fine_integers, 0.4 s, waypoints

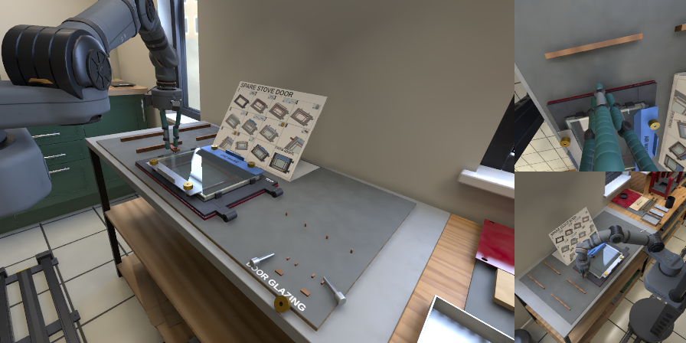R 551 313 57, -1 2 -100, 86 52 0, 22. Base. Camera 123 -526 385, 67 61 -43, 69 -72 7
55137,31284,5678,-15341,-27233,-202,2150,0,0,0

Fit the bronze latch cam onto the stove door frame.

55111,31296,4706,-15346,-27240,-206,31,-4,-74,-2
